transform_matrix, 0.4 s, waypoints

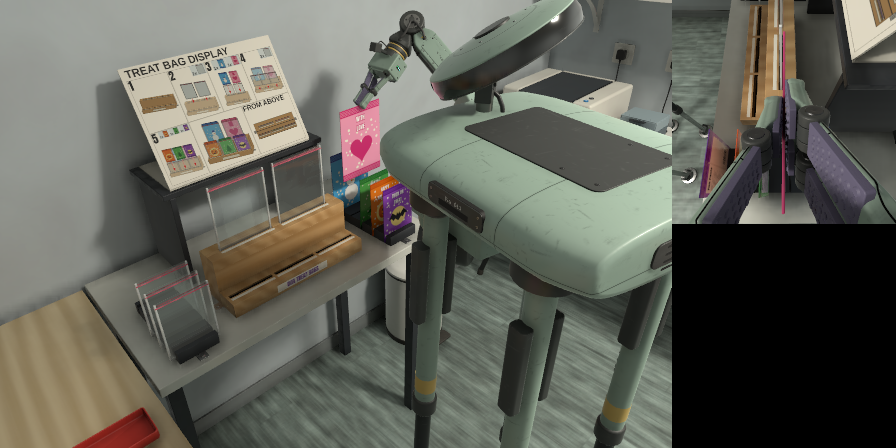R 699 -69 375, -15 75 -65, 98 20 1, 1. Base. Camera -517 619 862, 77 -37 -53, -46 -88 -6
matrix: -0.137 0.979 -0.152 0.699 0.633 0.205 0.746 -0.069 0.762 0.006 -0.648 0.375; gripper: 0.001
base: 0.000 0.000 0.000

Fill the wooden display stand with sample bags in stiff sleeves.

matrix: -0.137 0.979 -0.154 0.662 0.631 0.206 0.748 -0.005 0.764 0.005 -0.646 0.446; gripper: 0.000
